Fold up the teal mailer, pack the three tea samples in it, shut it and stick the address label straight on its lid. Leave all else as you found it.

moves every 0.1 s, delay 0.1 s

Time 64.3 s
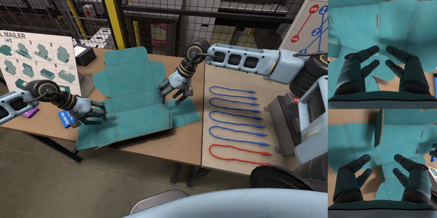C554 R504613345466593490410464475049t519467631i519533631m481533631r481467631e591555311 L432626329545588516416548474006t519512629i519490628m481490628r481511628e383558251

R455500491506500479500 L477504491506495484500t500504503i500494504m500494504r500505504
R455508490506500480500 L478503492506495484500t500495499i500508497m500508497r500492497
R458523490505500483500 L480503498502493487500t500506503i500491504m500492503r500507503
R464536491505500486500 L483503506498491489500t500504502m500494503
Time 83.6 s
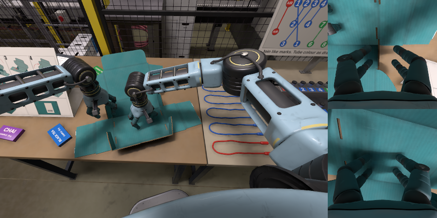C554 R477637332500600500413500451053t519467631i519536632m481533631r481467631e549558320 L437624336498600506404500471045t519530631i519470631m481469631r481530631e397550270

Ri500495499 Lt500499500i500502500m500502500r500498500
Ri500498500 Lt500496500i500506499m500506499r500494499
Ri500501500 L501500499t500498500i500503500m500503500r500497500
Ri500501500 Lt500495499i500508498m500508498r500492498
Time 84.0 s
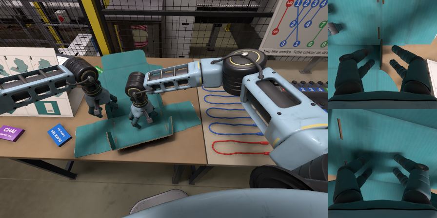C554 R478637332500600500413500451048t519467631i519532631m481533631r481467631e549558320 L438624336498600506404500471034t519526631i519476631m481475630r481524631e398550271

Lt500496501i500504501m500503501r500496501
Lt500496501m500503501
Rt499499500 Lt500496500i500503501m500502501r500497501
Lt500494499i500504500m500504500r500496500
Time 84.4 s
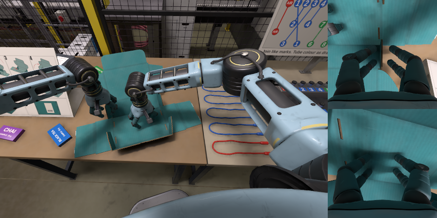C554 R478637332500600500413500451049t519467631i519533631m481533631r481467631e550558320 L438624336498600506404500471025t519521631i519480631m481480631r481520631e398550271

Lt500494500i500505500m500505500r500495500
Li500505500m500505500r500495500
Lt500496500i500505500m500504500r500495500
Rt501500500m500499500 Lt500495500i500505500m500505500r500495500
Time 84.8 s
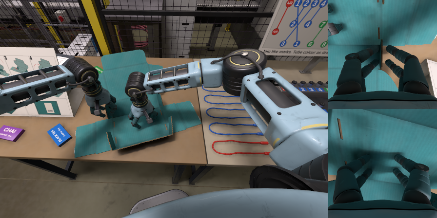C554 R478637332500600500413500451049t518467631i519533631m481533631r481467631e550558320 L438624336498600506404500471014t519515631i519486631m481485631r481514631e398550271

Lt500495500i500505500m500505500r500495500
Lt500495500i500505500m500505500r500495500
Lt500495500i500505500m500505500r500495500
Lt500495500i500505500m500505500r500495500
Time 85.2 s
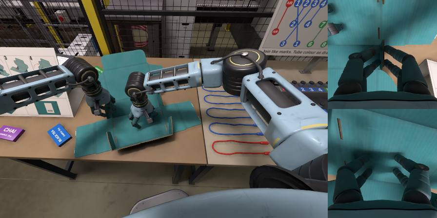C554 R478637332500600500413500451049t519467631i519533631m481533631r481467631e550558320 L438624336498600506404500471002t519509631i519491631m481489631r481509631e398550271

Lt500498499i500502499m500503499r500498499
Lt500495497i500507496m500508496r500494497
Lt500492495i500512493m500513493r500490494
L501500498i500512494r500489495
L504503493r500490495
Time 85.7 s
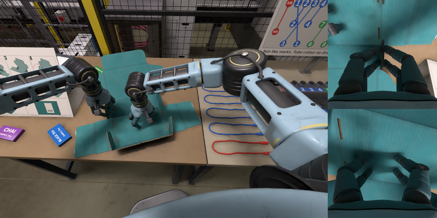C554 R477637332500600500413500451049t519467631i519533631m481533631r481467631e549558320 L438624336498600506404500471000t519508631i519493630m481491631r481506630e398550271

R501498499t500498500i500502500m500501500r500498500 L508507487
R501486499t500497500 L509514482
R501472500500501500500i500502500m500502500 L509520480m500510496
R505462502500505500500t500499500 L507527482
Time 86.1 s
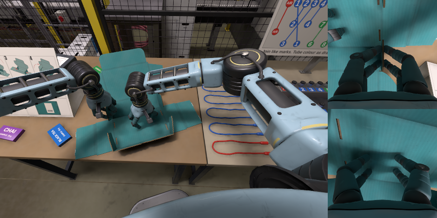C554 R478636332500600500413500451052t519465631i519534631m481534631r481466631e550558320 L440625333498600508404500471000t519508630i519493630m481493629r481507630e397550270

R510459504500511500500i500502500m500502500r500498500 L505531486
R517457506500515500500 L503531492
R523456507499517500500 L502528496
R534463507499513500500 L500519498
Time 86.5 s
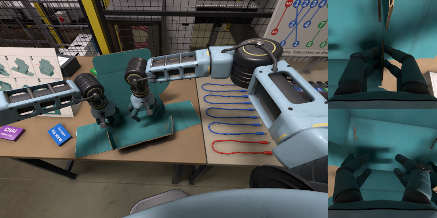C554 R480622334500600500408500460054t519464631i519535631m481535631r481465631e554552322 L442633329498600507404500471000t519508630i519494630m481492630r481506630e396553270

R544474505 L500511498
R551486504
R550496503
R537514502
